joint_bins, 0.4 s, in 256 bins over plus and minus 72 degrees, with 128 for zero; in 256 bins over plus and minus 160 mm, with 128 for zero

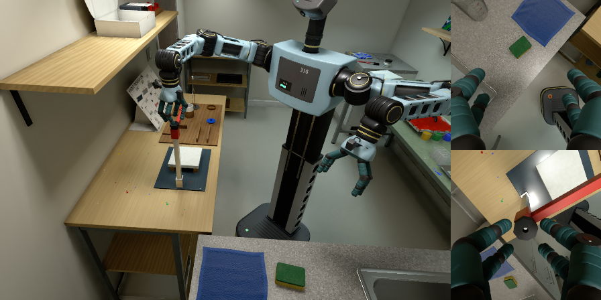R joints 107 30 -104 65 -75 92 19, 584 -207 374, 0 0 -100, -97 -24 0, 33, tips 18 -25 131, 19 25 131, -19 24 131, -19 -25 131. L joints 59 109 -50 131 -86 67 -68, 402 390 374, 42 -3 -91, -9 -100 0, 99, tips 19 58 131, 19 -57 131, -19 -58 131, -19 58 131. Torso joints 925. Base. Camera 1031 563 886, -55 -58 -60, -74 67 4

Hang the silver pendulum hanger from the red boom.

133 139 128 149 120 117 138 77 128 128 128 128 128 128 128 128 128 128 128 128 128 128 128 128 128 128 128 228 128 128 128 128 128 128 128 128 128 128 128 128 128 128 128 128
